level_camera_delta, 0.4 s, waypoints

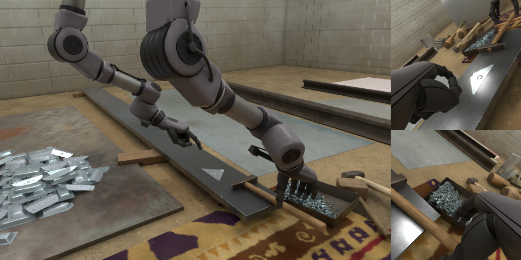R 233 441 728, -8 99 9, 72 0 69, 64, tips 15 7 125, 24 86 126, 5 86 125, -14 86 122, -36 87 109. L -61 420 1045, 21 98 -4, -98 21 0, 0, tips 32 -78 94, 26 -110 121, 5 -40 64, -11 -38 59, -27 -36 54. Base. Camera 549, -1 31 95, 100 4 0

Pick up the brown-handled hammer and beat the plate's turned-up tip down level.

R501521499500500500501t500500500i500500500m500499500r500500500l500500500 L503508495t500500500i500500500m500500500r500500499l500500500 B500500500
